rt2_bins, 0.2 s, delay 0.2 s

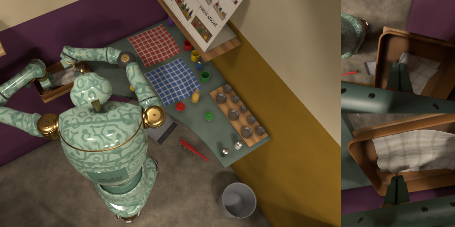R 548 180 72, 33 16 -93, -46 89 -1, 2. L 437 320 40, 6 3 -100, 91 40 6, 2. Base. Camera -414 -213 1451, 40 -8 -91, -12 -99 3

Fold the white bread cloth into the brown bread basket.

0 121 125 134 127 131 125 255 128 128 128 128 128 128 252 128 128 128
